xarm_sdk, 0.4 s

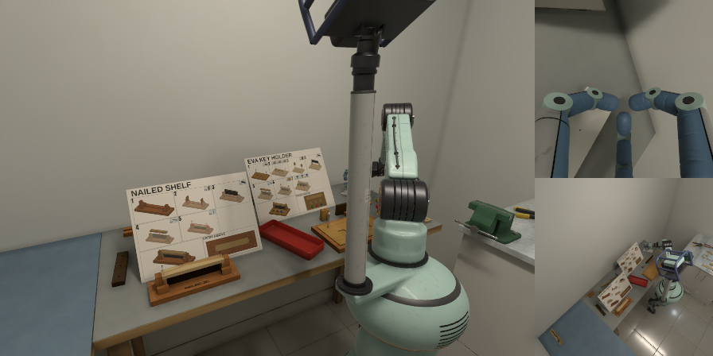R 586 -331 70, 78 24 -58, 53 -74 41, 15, tips 0 -15 133, 13 7 132, -13 8 132. Base. Camera -524 675 634, 84 -41 -35, -44 -90 0
arm.set_servo_cartesian([585.7, -330.6, 69.8, 144.9, -44.4, 62.0])
arm.set_gripper_position(88)
arm.move_thumb(0.0, -15.3, 132.7)
arm.move_index(13.4, 7.4, 132.4)
arm.move_middle(-13.3, 7.8, 132.4)
base.move(0.0, 0.0, 0.0)

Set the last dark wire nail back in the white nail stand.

arm.set_servo_cartesian([593.4, -327.7, 64.2, 167.7, -22.3, 45.0])
arm.set_gripper_position(87)
arm.move_thumb(0.0, -15.0, 132.6)
arm.move_index(13.6, 7.4, 132.4)
arm.move_middle(-13.2, 8.0, 133.0)
